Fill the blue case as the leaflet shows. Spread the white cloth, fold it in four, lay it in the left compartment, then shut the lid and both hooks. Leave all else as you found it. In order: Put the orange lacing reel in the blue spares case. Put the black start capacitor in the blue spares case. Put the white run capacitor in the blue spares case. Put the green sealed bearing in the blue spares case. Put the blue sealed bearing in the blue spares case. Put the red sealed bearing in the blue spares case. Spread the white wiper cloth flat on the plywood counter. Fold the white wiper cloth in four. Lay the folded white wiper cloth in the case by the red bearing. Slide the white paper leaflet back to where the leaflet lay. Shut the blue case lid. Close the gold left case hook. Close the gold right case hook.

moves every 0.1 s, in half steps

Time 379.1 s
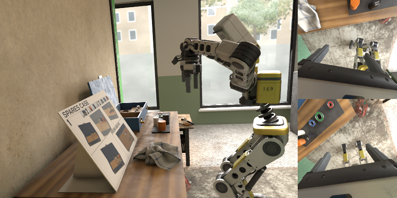C511 R560538597500600500549500587110e615494643 L550539506500600500549500587111e585500445

hold
R500496500 L500496500
R500484500e500484500 L500484500e500484500
R500470500e500468500 L500470500e500468500
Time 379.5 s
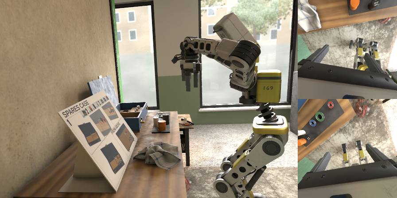C511 R560535597500600500549500587110e615493643 L550537506500600500549500587111e585499445

R500458500e500458500 L500458500e500458500
R500450500e501456498 L500448500e502452501
R500448500e501454498 L500448500e502452501
R500452500e501456498 L500454500e502454501
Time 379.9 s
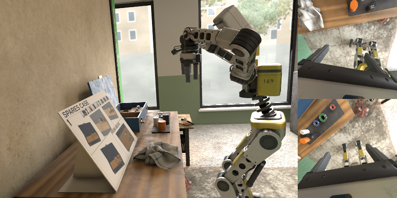C511 R560525597500600500549500587110e615483642 L550526506500600500549500587111e585489446

R500458500e500458500 L500458500e500458500
R500460500e500460500 L500460500e498460499
R500460500e500460500 L500460500e498460499
R500460500e500460500 L500460500e500460500
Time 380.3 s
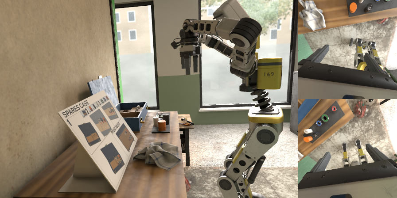C511 R560517597500600500549500587110e615474642 L550518506500600500549500587111e585480446

R500462500e500460500 L500460500e500460500
R500462500e500460500 L500462500e500460500
R500468500e499462502 L500470500e497464498
R500482500e498474503 L500482500e497476496
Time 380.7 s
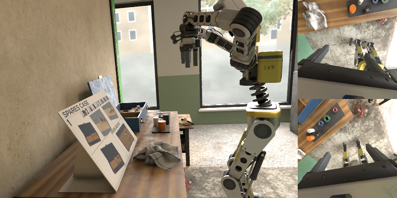C511 R560508597500600500549500587110e615465642 L550510506500600500549500587111e585472445

hold
hold
hold
hold
hold
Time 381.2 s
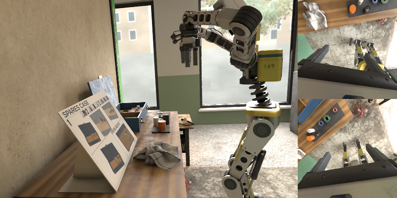C511 R560508597500600500549500587110e615464643 L550510506500600500549500587111e585471445

B500500502
B500500508
L500500500 B500500517
B500500527
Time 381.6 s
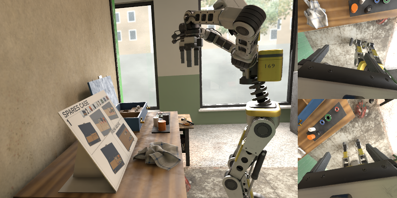C511 R558508594500600500546500589110e613464642 L551510503500600500546500589111e587471444

R499500497 L501500498 B500500536
B500500543
B500500551
B500500558
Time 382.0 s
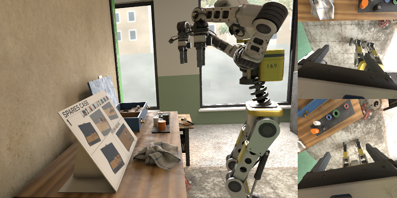C511 R553508581500600500533500594110e601464637 L559510490500600500533500594111e601471437

B500500565
L501500498 B500500570
B500500574
R501498498 B500500578
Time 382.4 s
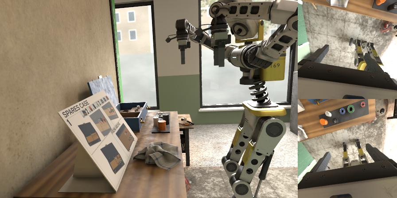C511 R548508560500600500513500599110e584464625 L573510472500600500512500599111e625471429

B500500581
B500500582
R500500500 B500500582
B500500582
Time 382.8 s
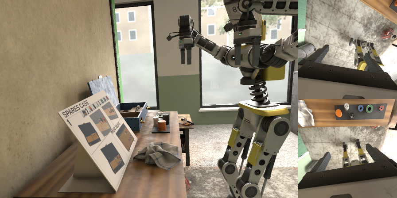C511 R549508535500600500488500599110e568464607 L595510456500600500488500599111e655471427

B500500580
B500500577
B500500574
B500500570
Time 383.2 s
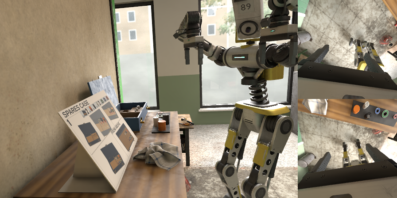C511 R555508513500600500465500594110e557464586 L618510446500600500465500594111e683471432

B500500564
B500500557
B500500550
R499500502 B500500543
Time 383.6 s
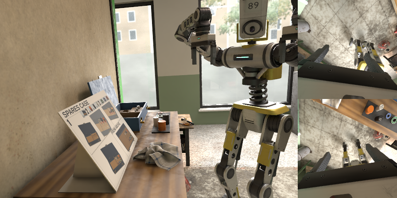C511 R562508498500600500450500587110e552464570 L635510442500600500450500587111e704471440

B500500535
B500500526
L497500501 B500500517
R497500501
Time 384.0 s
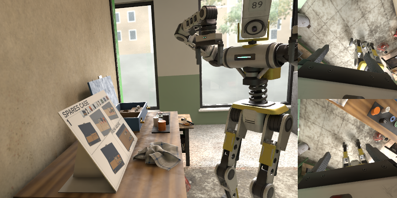C511 R566508492500600500444500583110e550464562 L642510442500600500444500583111e712471445

B505500501
R499500502 B515500500
L497500498 B527500500
B539500500
